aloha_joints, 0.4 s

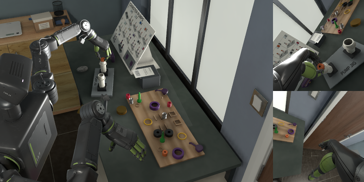R joints 106 19 -76 111 -106 103 -92, 426 -1 281, 0 0 -100, 100 0 0, 96, tips 15 -12 123, 21 106 124, 4 106 125, -13 107 122, -28 104 102. L joints 87 118 -87 61 120 -70 -63, 148 764 133, -3 5 -100, -100 -1 3, 18, tips 15 -30 125, 24 -63 125, 6 -63 126, -10 -41 60, -21 -40 54. Torso joints 421. Base. Camera 565 -705 1183, -11 75 -65, 99 15 0
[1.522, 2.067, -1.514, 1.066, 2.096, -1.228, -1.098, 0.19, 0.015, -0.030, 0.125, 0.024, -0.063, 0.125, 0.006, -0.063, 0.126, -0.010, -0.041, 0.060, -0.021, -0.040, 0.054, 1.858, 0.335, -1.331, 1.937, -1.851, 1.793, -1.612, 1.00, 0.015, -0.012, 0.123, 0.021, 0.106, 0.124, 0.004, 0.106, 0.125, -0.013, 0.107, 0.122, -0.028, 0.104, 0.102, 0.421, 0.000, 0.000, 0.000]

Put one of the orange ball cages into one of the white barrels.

[1.520, 2.065, -1.510, 1.061, 2.098, -1.235, -1.097, 0.03, 0.014, -0.037, 0.124, 0.023, -0.061, 0.125, 0.006, -0.059, 0.124, -0.010, -0.041, 0.060, -0.021, -0.040, 0.054, 1.858, 0.336, -1.331, 1.937, -1.851, 1.793, -1.612, 1.00, 0.015, -0.012, 0.123, 0.021, 0.106, 0.124, 0.004, 0.106, 0.125, -0.013, 0.107, 0.122, -0.028, 0.104, 0.102, 0.421, 0.000, 0.000, 0.000]
